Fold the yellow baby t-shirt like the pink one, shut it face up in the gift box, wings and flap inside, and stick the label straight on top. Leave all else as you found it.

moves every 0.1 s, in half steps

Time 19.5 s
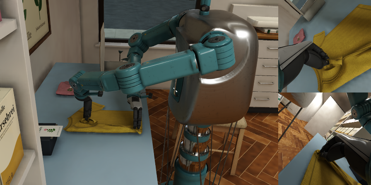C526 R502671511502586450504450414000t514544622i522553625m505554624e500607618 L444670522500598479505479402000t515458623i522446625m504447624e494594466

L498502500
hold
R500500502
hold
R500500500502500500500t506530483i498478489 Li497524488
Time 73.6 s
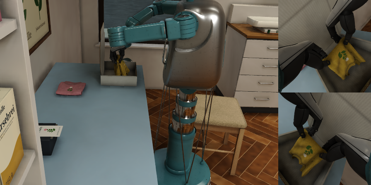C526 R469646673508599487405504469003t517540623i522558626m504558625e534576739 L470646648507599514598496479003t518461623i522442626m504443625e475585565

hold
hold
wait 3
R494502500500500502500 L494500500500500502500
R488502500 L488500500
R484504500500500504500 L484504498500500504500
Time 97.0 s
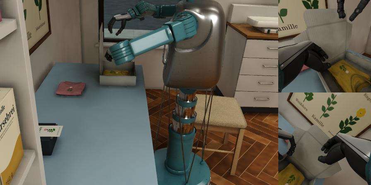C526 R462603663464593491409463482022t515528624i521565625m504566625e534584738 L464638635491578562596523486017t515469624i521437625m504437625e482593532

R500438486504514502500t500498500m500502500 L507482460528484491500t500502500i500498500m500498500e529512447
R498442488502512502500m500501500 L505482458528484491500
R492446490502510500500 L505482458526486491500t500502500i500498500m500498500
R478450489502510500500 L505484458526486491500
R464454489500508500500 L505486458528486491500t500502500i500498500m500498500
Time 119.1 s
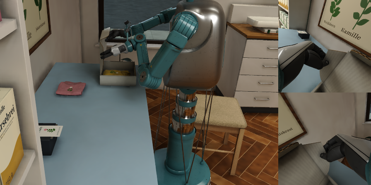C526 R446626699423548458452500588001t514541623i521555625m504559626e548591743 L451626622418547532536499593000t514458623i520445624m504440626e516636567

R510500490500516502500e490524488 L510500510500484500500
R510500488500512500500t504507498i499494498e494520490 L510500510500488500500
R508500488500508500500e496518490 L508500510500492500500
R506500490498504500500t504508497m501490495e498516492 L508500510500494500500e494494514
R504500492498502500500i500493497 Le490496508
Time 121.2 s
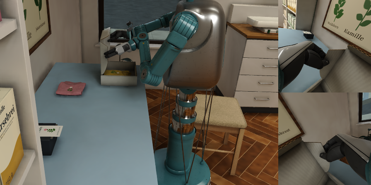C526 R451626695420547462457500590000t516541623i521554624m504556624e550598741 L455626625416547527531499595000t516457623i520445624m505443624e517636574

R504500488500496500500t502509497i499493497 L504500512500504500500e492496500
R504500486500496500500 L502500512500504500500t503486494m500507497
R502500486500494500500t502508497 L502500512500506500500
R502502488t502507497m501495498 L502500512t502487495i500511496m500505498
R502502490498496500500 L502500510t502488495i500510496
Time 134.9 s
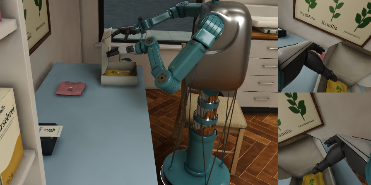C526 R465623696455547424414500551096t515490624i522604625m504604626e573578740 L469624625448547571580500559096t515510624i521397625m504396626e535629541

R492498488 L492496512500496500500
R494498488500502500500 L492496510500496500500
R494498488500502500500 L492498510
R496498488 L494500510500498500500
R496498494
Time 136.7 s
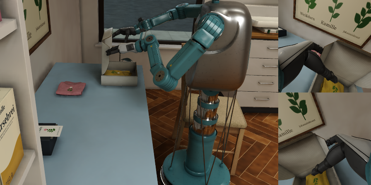C526 R466623690454547425415500553096t515488623i521606624m504606626e573581739 L469623631446547569579500562096t515512623i521393624m504394626e533629549

R506502488 L506502512
R506502486i500499500 L506502512
R506500486500500500500 L506502514i500502501
R504500486 L504502514
R504502486i500498501 L504500514
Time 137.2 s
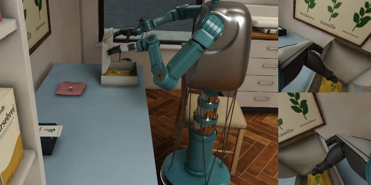C526 R468623687453547425415500553096t515488623i521607623m504606626e574583739 L470623634445547569579500562096t515512623i521392624m504394626e533630552

R504502486 L502500514i500503501
R504500488i500496501 L502502512i500503501
R502500488 L502502510i500503501
R500502490i500496501 L500502510
R500502490 L500500508
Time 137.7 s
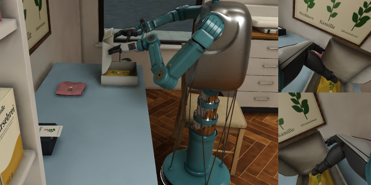C526 R468623685453547425415500553096t515488623i520607623m504606626e574584739 L471623637445547569578500562096t515512623i521395624m504394626e534630555

R502502492i501496502 L500500506i501501500
R504502496 L504502504
R508504498 L508504504
R512504498i501495501 L514506504
R516506498 L516506502i500499500
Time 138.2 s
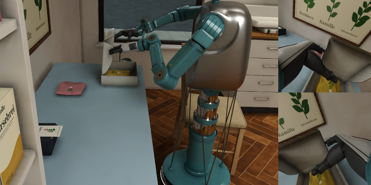C526 R470624684453547425415500553096t515488623i521606624m504606626e575585739 L472624637445547569578500562096t515512623i521397625m504394626e534631555

R516506498 L516506502i500498499e502502494
R516506500 L516506502
R514506498i500495501 L514506502i500498500
R510506498i500493502 L512506502
R506504498i500491502
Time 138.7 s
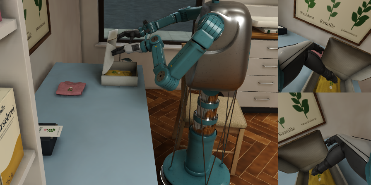C526 R474625684453547425415500553096t515488623i521605624m504606626e578586740 L476625638445547569578500562096t515512623i521392623m504394626e536632555

Ri500489503
Ri500489503
Ri500488503 Li501503502
Li501504502
Ri499492501 Li501505502
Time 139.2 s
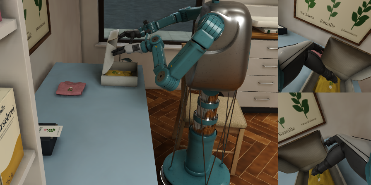C526 R474625684453547425415500553096t515488623i521596627m504606626e579587741 L476625638445547569578500562096t515512623i521391623m504394626e536632555

Li500506502
Ri499495501
Ri500496501 Li500505502
hold
Li500505502
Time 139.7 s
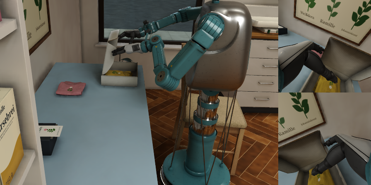C526 R474625684453547425415500553096t515488623i520595627m504606626e579587741 L476625638445547569578500562096t515512623i521393624m504394626e536632555

Ri500497500
Ri500498500 Li500505502
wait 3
Ri501498500
hold
Ri501498501
hold
Ri500497501
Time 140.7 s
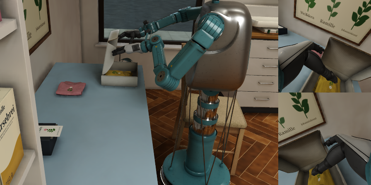C526 R474625684453547425415500553096t515488623i521596627m504606626e579587741 L476625638445547569578500562096t515512623i521394624m504394626e536632555

hold
hold
Ri500498500
hold
Ri500499500
Ri500498500
Ri500497501
hold
hold
Ri500498500
Ri500499500
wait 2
Ri501499500 Li500504501
hold
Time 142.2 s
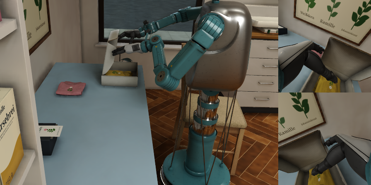C526 R474625684453547425415500553096t515488623i521597626m504606626e579587741 L476625638445547569578500562096t515512623i521395624m504394626e536632555

hold
Ri500498501
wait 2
Ri500498500
hold
Ri500499500 Li500505501
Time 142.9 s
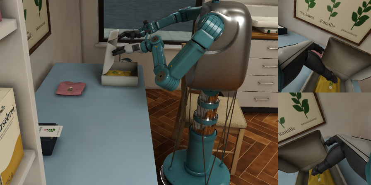C526 R474625684453547425415500553096t515488623i521597626m504606626e579587741 L476625638445547569578500562096t515512623i521394624m504394626e536632555

Li500506501
Li500507502
Li500507502
Li500509503
Li500509502
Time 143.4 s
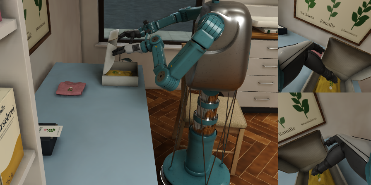C526 R474625684453547425415500553096t515488623i521598626m504606626e579587741 L476625638445547569578500562096t515512623i521398625m504394626e536632555

Li500509502
Li500508502
Li500507501
Ri500497500 Li500507501
hold
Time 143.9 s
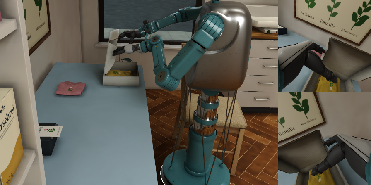C526 R474625684453547425415500553096t515488623i521598626m504606626e579587741 L476625638445547569578500562096t515512623i521404626m504394626e536632555

Li500506501
Ri500496501 Li500507502
hold
Ri500495501 Li500506501
Ri500494501 Li500504500
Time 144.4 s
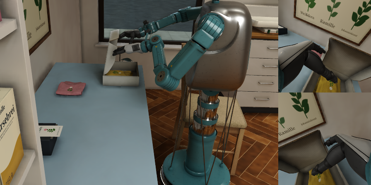C526 R474625684453547425415500553096t515488623i521597626m504606626e579587741 L476625638445547569578500562096t515512623i521406627m504394626e536632555

Li500502500
hold
Ri500494501
Li500502500
Li500501500
Ri501494501
Li500503501
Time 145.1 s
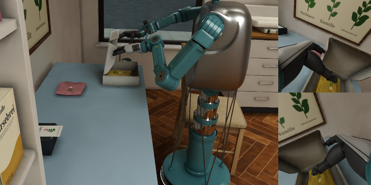C526 R474625684453547425415500553096t515488623i521595626m504606626e579587741 L476625638445547569579500562096t515512623i521404626m504394626e536632555

hold
Li500503501
R500500498
Li500502500
Li500501500
Ri500496501
hold
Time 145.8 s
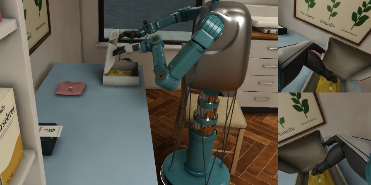C526 R474625684453547425415500553096t515488623i521594627m504606626e579586741 L476625638445547569579500562096t515512623i521403626m504394626e536632555

hold
Ri499495501
Ri499496501
hold
Ri500497500
Ri500498500
Ri501499500
hold
Ri501499500 Li500501500
Ri500499500
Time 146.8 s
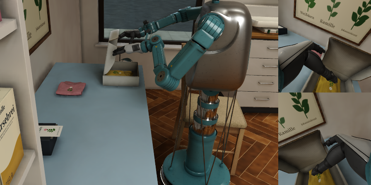C526 R474625684453547425415500553096t515488623i521595627m504606626e579586741 L476625638445547569579500562096t515512623i521402626m504394626e536632555

Ri500499500
Li500503501
hold
Ri500497501 Li500504501
hold
hold
Ri500498500
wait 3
Ri499497501
Ri499498500
Ri499497501
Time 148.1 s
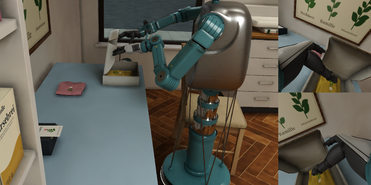C526 R474625684453547425415500553096t515488623i520597626m504606626e579586741 L476625638445547569578500562096t515512623i521402626m504394626e536632555

Ri500498500
Ri500497501
Ri500498500
hold
hold
Ri501497501
hold
hold
hold
hold
hold
hold
Ri500498500
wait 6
Ri499497501
hold
Ri500495501
Ri500496500
Ri500497500
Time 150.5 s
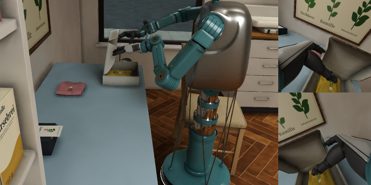C526 R474625684453547425415500553096t515488623i520596626m504606626e579586741 L476625638445547569578500562096t515512623i521402626m504394626e536632555

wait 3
Ri501497501 Li500504501
Ri501496501
hold
Ri500495501
Ri500495501 Li500503500
hold
hold
Li500503501
Ri500497501
hold
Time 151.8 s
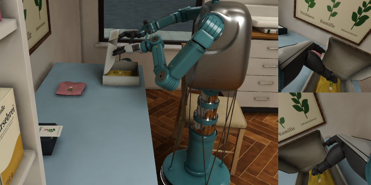C526 R474625684453547425415500553096t515488623i521595627m504606626e579586741 L476625638445547569579500562096t515512623i521402626m504394626e536632555

Ri500498500 Li500504501
hold
Ri500499500
hold
Li500503500
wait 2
Ri500499500
hold
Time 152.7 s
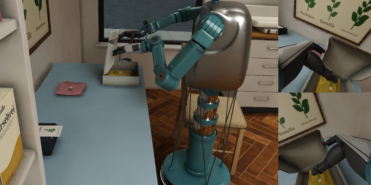C526 R474625684453547425415500553096t515488623i521596626m504606626e579586741 L476625638445547569579500562096t515512623i521403626m504394626e536632555

Li500504501
hold
Li500505501
Ri500498500 Li499506502
hold
Ri500497501 Li500505501
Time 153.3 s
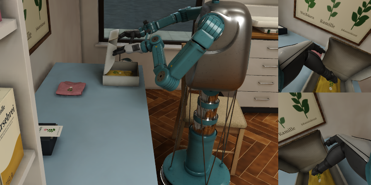C526 R474625684453547425415500553096t515488623i521597626m504606626e579586741 L476625638445547569579500562096t515512623i520404627m504394626e536632555

Ri500495501
Li500502500
Ri500497500 Li500501500
R502502498i500497501 Li501500500
R506504498i501498501 L504502502
R508506500 L508504502
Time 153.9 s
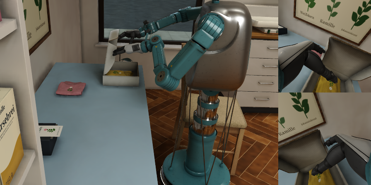C526 R474626684453547425415500553096t515488623i521597626m504606626e579587741 L477625638445547569579500562096t515512623i521403626m504394626e536632555

R512506500 L512508502
R514508498 L516510502i500502500
R518510498 L518510502i500502500
R518512500i499497500 L516510502
R518512500i499498500 L516510502i500503501
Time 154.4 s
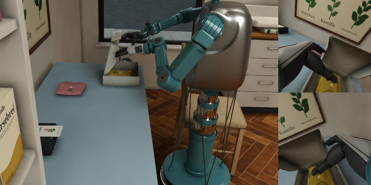C526 R478628684453547425415500553096t515488623i521596627m504606626e582589742 L480628638445547569579500562096t515512623i521401626m504394626e538633555

R516512500 L518512502i500504501
R516512500 L518512502
R516512502i500500501 L516512500i500501500
R516514502i500508498 L514512500i500492498
R516512500i501509498 L514512500i500490498e504502494
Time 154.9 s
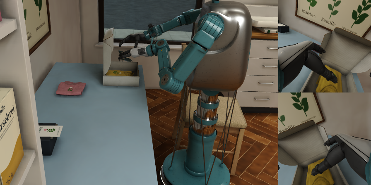C526 R483631685453547425415500553096t515488623i521598627m504606626e586591742 L485631638446547569579500562096t515512623i521403626m504394626e541635554

R516512500i501508498 L516514500i500492498
R514514502 L514514500
R512512502 L514512500
R512512502 L512512500
R510512500 L510510500
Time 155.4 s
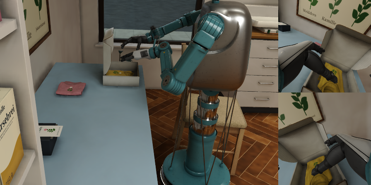C526 R486634685453547425415500553096t515488623i521605625m504606626e590594742 L489634638446547570579500562096t515512623i521398625m504394626e544636553

R508510500 L508510500
R506506500 L506508500
R506504500
L502502500
hold
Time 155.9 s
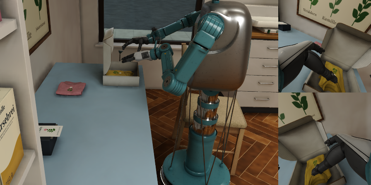C526 R488636685453547425415500553096t515488623i521605625m504606626e591595742 L490636638446547569579500562096t515512623i521398625m504394626e545637553

hold
hold
hold
hold
L500498502
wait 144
R500498506502496500500t500502501i500499501m500498500 L498496490498504500500t500499500i500497499m500501499
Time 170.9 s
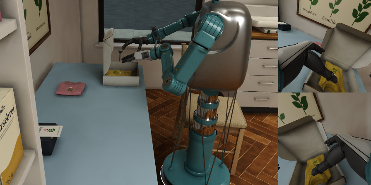C526 R488636685454547425415500553096t515488623i521605625m504606626e591595742 L490635639446547570579500561096t515512623i521398626m504394626e545637553

R502496512502492500500 L496492480496510500500t500496501i500501500m500501500
R502494516504490500500 L495490472496514500500t500486504i500507502m500507501
R502494518504488500500t500503501i500499501m500497500 L493488470496514500500t500497501i500500499m500503500e483482448
R501492522506486500500 L491488468496516500500t500497501i500495499m500500499e479476444
R503490524506486500500i500497501 L487486466494518500500t500495501i500498500m500499500
